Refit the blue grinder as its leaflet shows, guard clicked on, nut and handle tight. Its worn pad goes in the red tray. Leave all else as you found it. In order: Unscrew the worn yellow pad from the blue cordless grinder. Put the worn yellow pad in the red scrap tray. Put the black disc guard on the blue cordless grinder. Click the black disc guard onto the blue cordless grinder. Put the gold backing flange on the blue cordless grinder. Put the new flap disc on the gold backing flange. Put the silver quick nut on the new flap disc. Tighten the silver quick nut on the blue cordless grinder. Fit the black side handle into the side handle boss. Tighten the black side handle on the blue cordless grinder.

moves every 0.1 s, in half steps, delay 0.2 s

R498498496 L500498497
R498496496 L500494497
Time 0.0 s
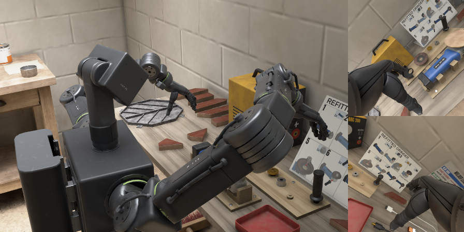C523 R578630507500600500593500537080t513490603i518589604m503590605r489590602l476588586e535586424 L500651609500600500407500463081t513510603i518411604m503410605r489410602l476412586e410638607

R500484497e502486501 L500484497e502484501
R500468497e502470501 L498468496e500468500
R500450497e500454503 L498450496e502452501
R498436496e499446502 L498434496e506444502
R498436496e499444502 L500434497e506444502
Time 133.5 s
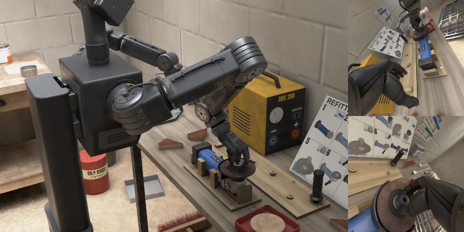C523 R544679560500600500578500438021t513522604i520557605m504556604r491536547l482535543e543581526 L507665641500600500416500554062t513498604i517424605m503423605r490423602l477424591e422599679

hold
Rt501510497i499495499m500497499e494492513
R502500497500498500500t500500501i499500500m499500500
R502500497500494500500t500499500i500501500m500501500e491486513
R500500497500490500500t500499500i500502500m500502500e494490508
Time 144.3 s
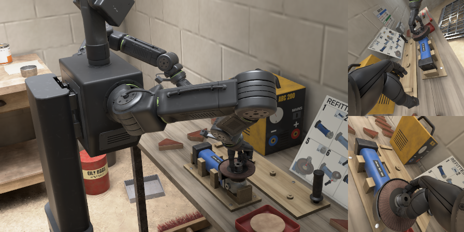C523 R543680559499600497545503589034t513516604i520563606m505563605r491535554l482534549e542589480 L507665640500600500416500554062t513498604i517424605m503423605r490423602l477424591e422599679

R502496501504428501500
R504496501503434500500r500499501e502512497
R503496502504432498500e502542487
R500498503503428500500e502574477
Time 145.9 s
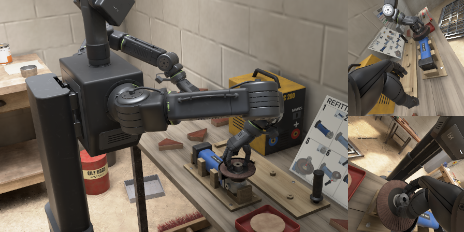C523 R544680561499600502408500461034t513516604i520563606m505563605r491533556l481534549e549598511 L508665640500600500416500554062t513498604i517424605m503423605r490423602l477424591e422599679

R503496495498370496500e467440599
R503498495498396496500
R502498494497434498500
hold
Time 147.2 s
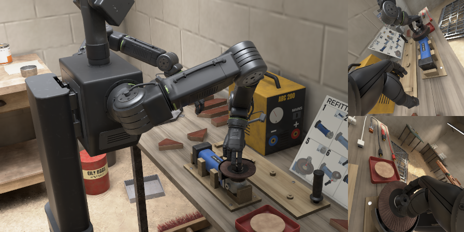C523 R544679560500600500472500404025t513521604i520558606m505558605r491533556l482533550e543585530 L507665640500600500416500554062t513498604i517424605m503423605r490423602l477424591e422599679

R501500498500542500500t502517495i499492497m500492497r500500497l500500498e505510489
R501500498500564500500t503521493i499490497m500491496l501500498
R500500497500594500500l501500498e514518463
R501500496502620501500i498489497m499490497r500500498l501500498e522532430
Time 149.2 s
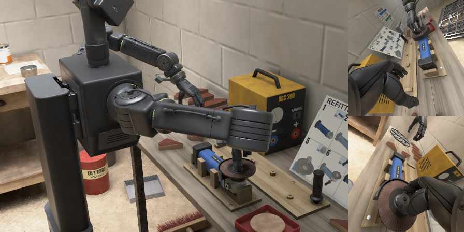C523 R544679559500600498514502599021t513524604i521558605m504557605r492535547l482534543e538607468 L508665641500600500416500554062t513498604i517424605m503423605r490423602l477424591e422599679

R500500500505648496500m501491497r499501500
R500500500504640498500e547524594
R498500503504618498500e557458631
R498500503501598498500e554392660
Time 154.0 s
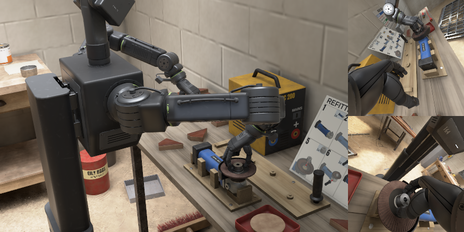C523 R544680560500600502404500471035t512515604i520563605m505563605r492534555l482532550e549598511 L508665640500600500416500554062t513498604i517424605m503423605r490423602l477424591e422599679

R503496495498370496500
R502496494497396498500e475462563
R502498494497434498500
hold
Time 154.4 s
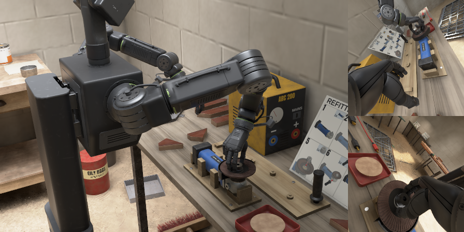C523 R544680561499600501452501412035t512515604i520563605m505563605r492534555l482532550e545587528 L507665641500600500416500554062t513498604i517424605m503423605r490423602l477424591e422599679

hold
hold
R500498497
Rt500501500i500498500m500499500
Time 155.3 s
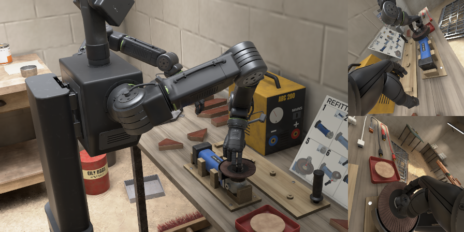C523 R544679560500600500472500404024t512521605i520558605m505558606r492534555l482532550e544586530 L507665640500600500416500554062t513498604i517424605m503423605r490423602l477424591e422599679

R501500498500520500500t501511498i499495499m500493498r500500499l500501499
R500500497500538500500t502516496i499493498m500490497r500500497l500500498e506510487
R500500497500558500500t502514496
R500500497502588501500t502515495i499492497m499488496r500500498l501500498e513516468
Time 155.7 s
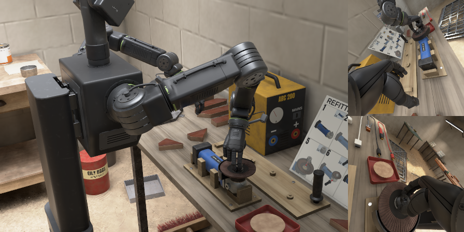C523 R545679560500600500465500406022t512522605i520557606m506559606r492534554l482533549e544586529 L507665640500600500416500554062t513498604i517424605m503423605r490423602l477424591e422599679

R500500497503614500500i499492498r500500498l501501498e520528436
R500500497503634500500t502517495i499491498m499488496r500500498
R500500497500644500500t502519494i498490497m500487495r500500498l500500498e524554380
R501500498502648501500t501520493r500500498l500500498e516562359
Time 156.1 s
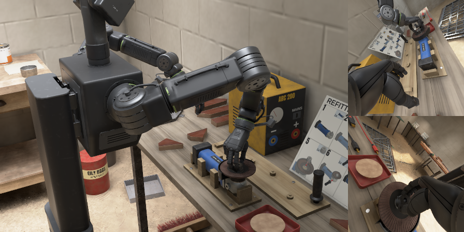C523 R545679560501600500425501434021t513523604i520556605m505558606r492534551l483533547e547590520 L507665640500600500416500554062t513498604i517424605m503423605r490423602l477424591e422599679

R501500498502648501500r500500498e504574344
R501500498502648501500r500501498l500501498e490576341
R500500497502648501500
R500500497502648501500
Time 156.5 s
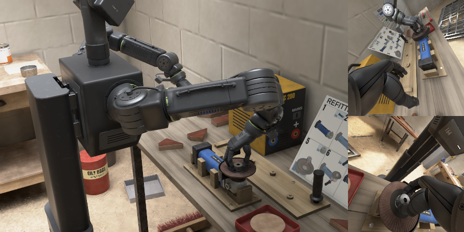C523 R544680560501600500400501508021t513523604i520556605m506558605r492534549l482533544e548600497 L507665640500600500416500554062t513498604i517424605m503423605r490423602l477424591e422599679

R500500497503648500500e459510381
R501500498503638500500m499486495r500501499l500501499e460506401
R501500498503626500500
R500500497503614500500e474494447
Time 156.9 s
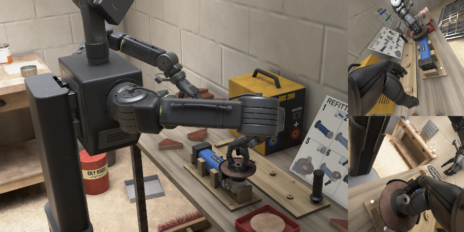C523 R544680560501600498438502579021t513524604i520556605m506558605r492535548l482534543e543603478 L507665640500600500416500554062t513498604i517424605m503423605r490423602l477424591e422599679

R498500496504606501500t500518494e474522450
R497500498504604501500
R498500496503608500500
R500500497502622497500
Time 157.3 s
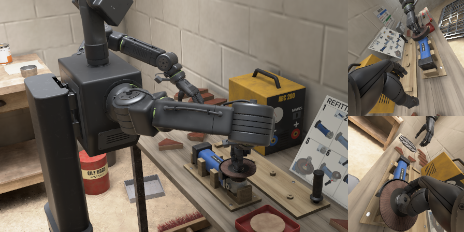C523 R544680560500600498497502600021t513524604i520557605m505559606r492536547l482535542e539605469 L507665641500600500416500554062t513498604i517424605m503423605r490423602l477424591e422599679

R501500498502634497500
R502500497503644495500
R502500497503642495500e543532589
R497500500502622497500e557468628
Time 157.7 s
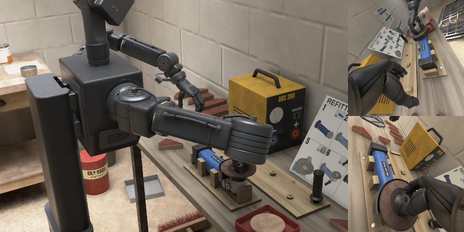C523 R544680560498600498559502580021t513524604i520557605m505559606r492536547l482535542e539613471 L507665641500600500416500554062t513498604i517424605m503423605r490423602l477424591e422599679

R498500499502602497500e558398653 Le504502498
R500500497498586496500e544360668
R500498493495588497500e520354680
R501498491495606497500e496370690
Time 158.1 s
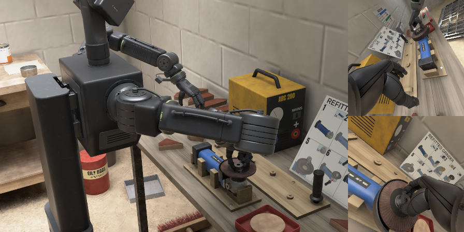C523 R544680561498600502596501527021t512524604i520556605m505559605r492536547l482535542e547604491 L508665640500600500416500554062t513498604i517424605m503423605r490423602l477424591e422599679

R501498491495620497500e478396680
R500498493497620498500e469424652
R500498493497600498500e467448616
R499498494498564499500
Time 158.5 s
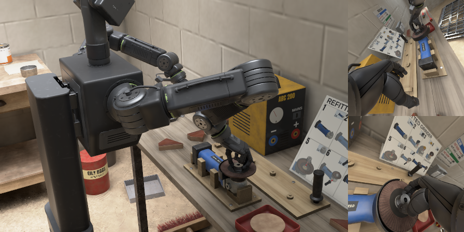C523 R544680561499600501595501470021t513524604i520556605m505558605r492536547l482535542e546586518 L507665641500600500416500554062t513498604i517424605m503423605r490423602l477424591e422599679

Rt499519493
hold
hold
hold
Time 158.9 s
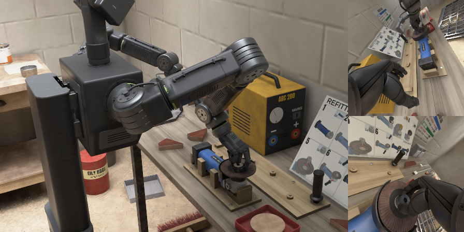C523 R544680560500600501579500438021t513523604i520555605m505557605r492536547l482535542e543582526 L508665641500600500416500554062t513498604i517424605m503423605r490423602l477424591e422599679

R498498496500500500500
hold
hold
hold
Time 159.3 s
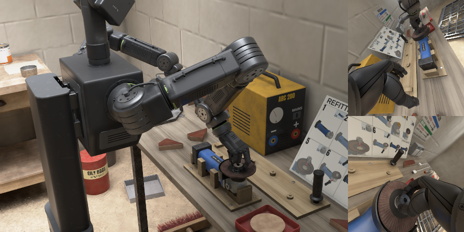C523 R544680560500600501578500437021t513523604i520555605m505557605r492536547l482535542e543582527 L507665641500600500416500554062t513498604i517424605m503423605r490423602l477424591e422599679

Rt499520494i499492498m500488496
R498498496500496500500t499510498i500496499m500494498e495496507
R496498495498494499500t500499500i499500500m499500500e494492513
R496498495498492499500i499501500m500501500e494488508
R496498495498488499500t500499500i500502500m500502500e497492505
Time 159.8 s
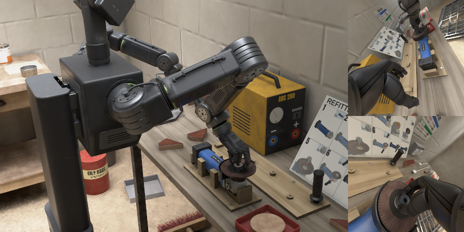C523 R544680560500600501578500437022t513522604i520556605m505558606r492536547l482535542e543581527 L507665641500600500416500554062t513498604i517424605m503423605r490423602l477424591e422599679

R498500496500478500500t500498500i500502500m500502500
R500500497500460500500t500497500i500502500m500503500
R501500496500424500500t500495500i500505500m500504500r500498502l500499501
R501500496500388500500r500498505l500498504e509492435
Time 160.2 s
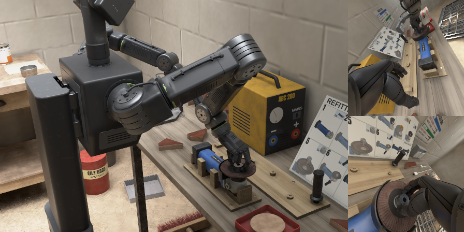C523 R544680560500600500584500446028t513519604i520559605m505561606r492536547l482535542e542580527 L507665640500600500416500554062t513498604i517424605m503423605r490423602l477424591e422599679

R498500496500362500500i500502500r500499505l500499503e523516377
R496498495500350500500r500500503l501499505e525544325
R496498495500346500500r500500502e513562294
R497498493501346498500r500500502l500499503e491564293
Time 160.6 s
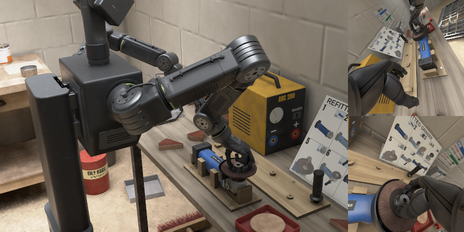C523 R544680560499600499600501510035t513516604i520563605m505563606r492534552l482533547e545581512 L507665641500600500416500554062t513498604i517424605m503423605r490423602l477424591e422599679

R499498494504348498500e474556315
R499498494504352498500t499500500r500500502l500500501e467544359
R501498496504372498500t499499500m500500499
R501496498506398499500
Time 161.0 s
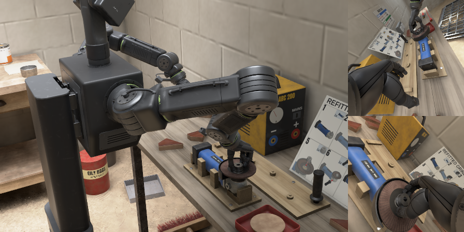C523 R544680559499600497560503580033t513517604i520563605m505563606r492534554l482532549e543589483 L507665640500600500416500554062t513498604i517424605m503423605r490423602l477424591e422599679

R503496500506418499500
R504496501504430501500e499504492
R504496501503432500500t499497501e502516497
R503496502503428500500m501500501e503550485
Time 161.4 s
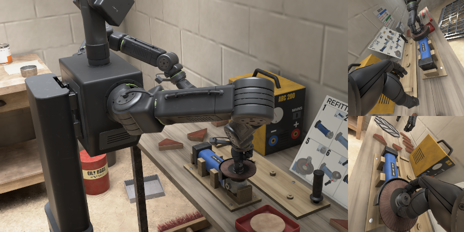C523 R544680559500600498511502599033t513517604i520563605m505563605r492534555l482533550e541591477 L508665640500600500416500554062t513498604i517424605m503423605r490423602l477424591e422599679

R500498503503422500500e502578477
R497496500503418502500t500498500e503588482
R497498498503404502500m500501500
R497498498503382502500
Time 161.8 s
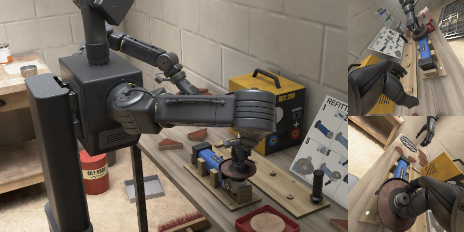C523 R545680560501600498471502596035t512515605i520563605m506562605r492534555l482533550e541600475 L507665640500600500416500554062t513498604i517424605m503423605r490423602l477424591e422599679

R497498500503372502500e531536573
R498498503503378502500
R498498503502406501500
R497498500502444501500
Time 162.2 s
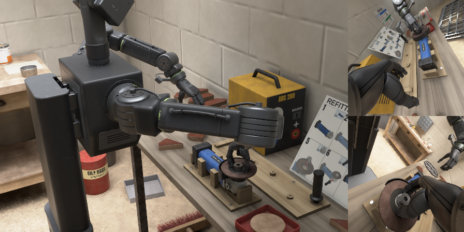C523 R545680559501600500419501559036t513515605i520563605m506564605r492534555l482533550e545607483 L507665640500600500416500554062t513498604i517424605m503423605r490423602l477424591e422599679

Rt499500500
hold
hold
Rt500501500
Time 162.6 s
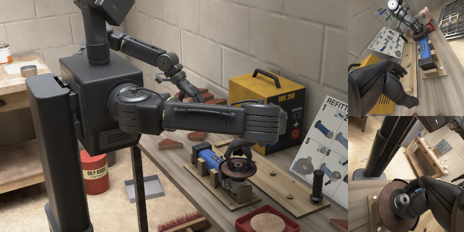C523 R545680560500600501408500538036t512514605i520563605m506563605r492534555l482533550e547608488 L507665640500600500416500554062t513498604i517424605m503423605r490423602l477424591e422599679

hold
hold
hold
R497498500
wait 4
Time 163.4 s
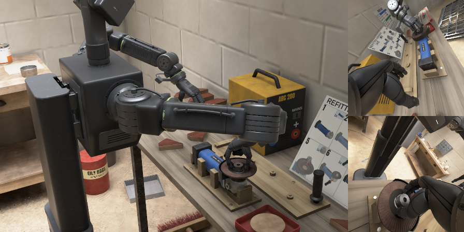C523 R545680560500600501407500538035t512515605i520563605m506563605r492534555l482533550e547608488 L507665640500600500416500554062t513498604i517424605m503423605r490423602l477424591e422599679

R498500499498498499500t500506500i500495500m500494500
R497500500m500490500
R497500500500502500500t500506500i500495500m500495500
R497498500500506500500t500505500i500495500m500497500
R498498499500514500500t501504499i499498500m499497499
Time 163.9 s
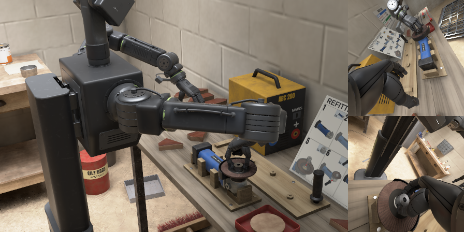C523 R544680560501600500407501538025t512520605i520558605m506557606r492534555l482533550e547608489 L507665640500600500416500554062t513498604i517424605m503423605r490423602l477424591e422599679

R497498498500524500500t501512497i499495499m499493498r500500499l500500499
R497500498500542500500t502516495i499494498m499492497r500500497l501500498e492494473
R497500498500564500500
R498500496500594500500t502517495i499493498m500492497r500500498l501500498
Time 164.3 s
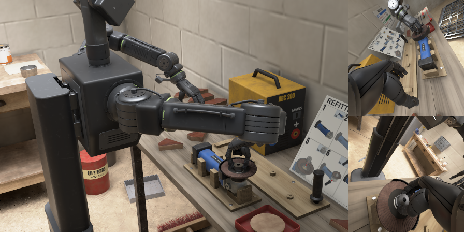C523 R544680560500600500411500545023t512521605i520557606m505556605r492534555l482533549e547608487 L508665640500600500416500554062t513498604i517424605m503423605r490423602l477424591e422599679

R498500496500618500500t502518495i499492498m500491497r500500498l500500498e471474430
R498498496501624498500t503519495i499491498m500490497r500500498l500500498
R498498496503618500500t503521494m500488496r500500498l500500498
R495500497504608501500t503521493i498489497m500487495r500500498l500500498e479480463
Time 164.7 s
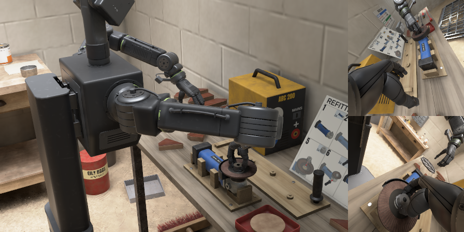C523 R545680560501600498452502588022t511522604i521556605m505557606r492534551l483533546e542604476 L507665640500600500416500554062t513498604i517424605m503423605r490423602l477424591e422598679

R491500499503604502500r500500498e478526458
R491500499503604502500l500501499e479554461 Le500504500
R494500498503610500500
R498500499502626497500t506522493i498491497r499501499l500501499
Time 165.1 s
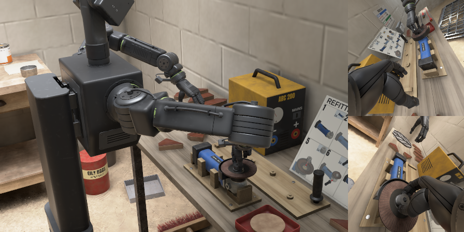C523 R544680560499600498509502600022t510522604i520555605m505557606r492534549l482533544e539605469 L508665641500600500416500554062t513498604i517424605m503423605r490423602l477424591e422599679

R500500500502640497500
R500500500502650497500e537544572
R495500504504646498500t504520494i498490497r500501499l500501499e558488626
R495500504502628497500e564410667 Le504498501
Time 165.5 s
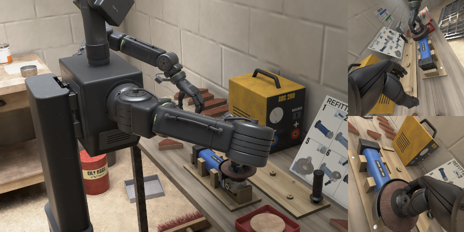C523 R544680560499600498572502569021t512523604i520556605m505558606r491534548l482534544e540614472 L507665640500600500416500554062t513498604i517424605m503423605r490423602l477424591e422599679

R497500500501608496500e550360689
R502498497498594496500e524354685
R502498494495592497500e501378669
R502498494495592497500e487410647
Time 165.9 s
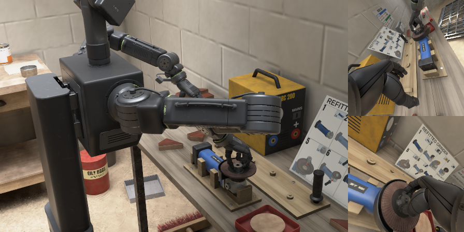C523 R544680561499600502599501512020t511524604i520555605m505558605r492535547l482535543e548598498 L508665640500600500416500554062t513498604i517424605m503423605r490423602l477424591e422599679

R501498496497588498500m499484494r500501500e479436627
R501498496497580498500e476448603
R498498496498560499500e479464575
R498498496498536499500
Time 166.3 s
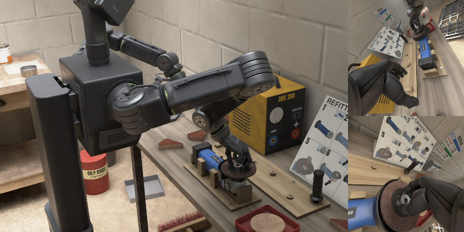C523 R544680561500600500594501465020t512523604i520555605m505558606r492536547l482535543e546586519 L507665641500600500416500554062t513498604i517424605m503423605r490423602l477424591e422599679

Rt503513496i499494498m500488496
Rt503515495i499493498m500487495
Rt504517495i499492498m500486495
Rt504520493i498491497m499485494
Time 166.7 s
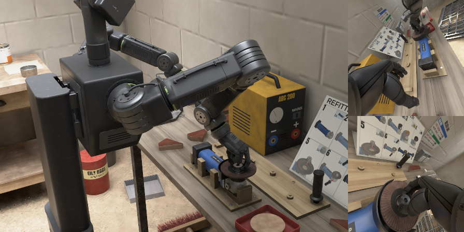C523 R544680561500600500587500451021t512523604i520555605m505558606r492536547l482535543e544583524 L508665641500600500416500554062t513498604i517424605m503423605r490423602l477424591e422599679

Rt502514496i499493498m499489496
Rt501504499i500498499m500497499e497494508
Rt500499500i500501500m500501500
R497498498500496500500t500499500i500502500m500501500
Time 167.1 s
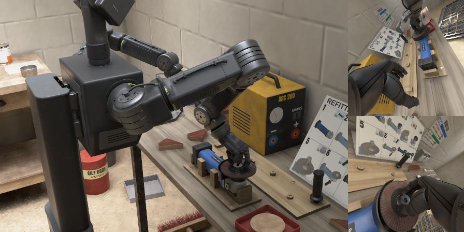C523 R544680561500600500587500451021t512523604i521555605m505558606r492536547l482535543e544583524 L508665641500600500416500554062t513498604i517424605m503423605r490423602l477424591e422599679

R497498498500490500500t500498500i499502500m500502500
R498498496500478500500t500498500i500502500m500502500e497490498
R500500497500460500500t500494500i500505500m500505499r500500501l500500501
R501500496500428500500i500506500m500503499l500499503
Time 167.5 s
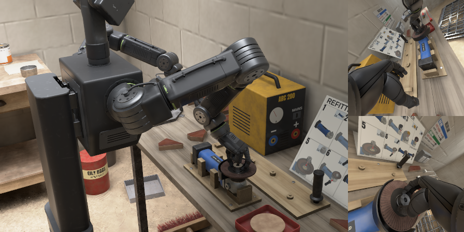C523 R544680561500600500589500455027t512520604i520559605m505561606r492536547l482535543e544582525 L507665640500600500416500554062t513498604i517424605m503423605r490423602l477424591e422599679

R500500497500400500500i499504500r500498505e507492434
R498498496500380500500i499501500m500499500r500499503l501498504e517514382
R496498495500372500500t500498500r500498503l500500503e517538343
R497498493503368500500r500499503e506552321
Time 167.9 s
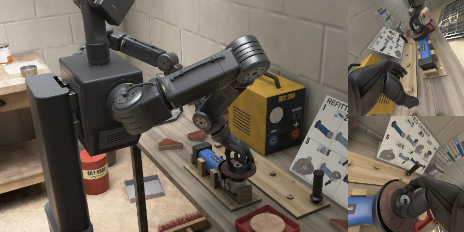C523 R544680561500600499600500500034t512517604i520564605m505564605r492534551l482533546e544580517 L507665641500600500416500554062t513498604i517424605m503423605r490423602l477424591e422599679

R499498494503368500500l500500501e492554321
R499500494503368500500l500500501e478550340
R501500496501370498500r500500502l501499502e473538368
R501498496504386498500e474530408
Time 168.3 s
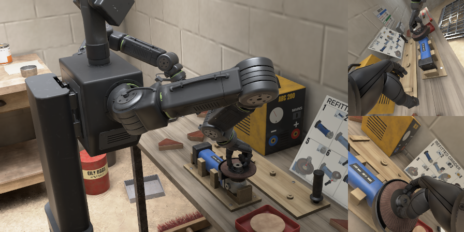C523 R544680560499600498575502566034t513516604i520563605m505563605r492533554l482534548e545587490 L508665640500600500416500554062t513498604i517424605m503423605r490423602l477424591e422599679

R501496498506406499500e482516446
R503496500506434499500t499497501i501501500e490508473
R502496501504458501500
R502496501503480500500
